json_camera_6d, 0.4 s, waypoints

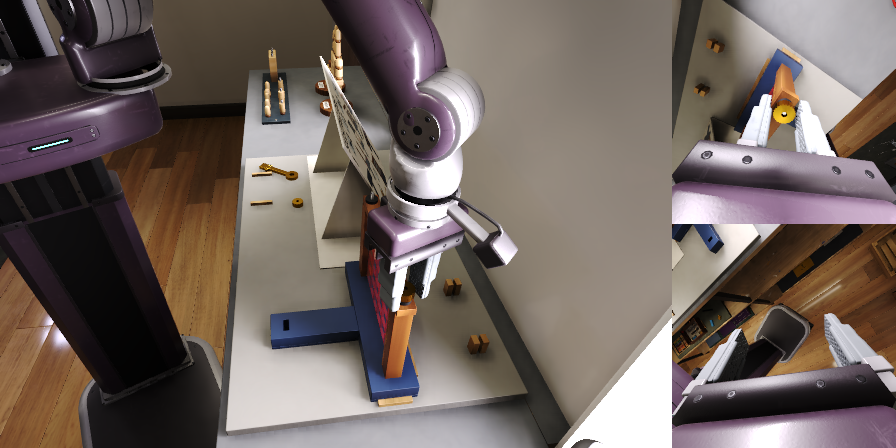R -468 72 350, 42 64 64, -27 76 -59, 94. L 82 79 495, -1 77 64, -88 30 -38, 32. Base. Camera 602, 1 -77 -64
{"right": {"position": [-0.468, 0.072, 0.350], "rotation": [0.863, -0.074, -0.499, -0.275, 0.761, -0.587], "gripper": 0.094}, "left": {"position": [0.082, 0.079, 0.495], "rotation": [0.481, 0.570, -0.666, -0.877, 0.300, -0.376], "gripper": 0.032}, "base": [0.000, 0.000, 0.000]}

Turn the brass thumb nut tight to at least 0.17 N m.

{"right": {"position": [-0.468, 0.072, 0.350], "rotation": [0.863, -0.075, -0.500, -0.275, 0.761, -0.588], "gripper": 0.094}, "left": {"position": [0.082, 0.078, 0.494], "rotation": [0.176, 0.639, -0.749, -0.984, 0.103, -0.144], "gripper": 0.018}, "base": [0.000, 0.000, 0.000]}
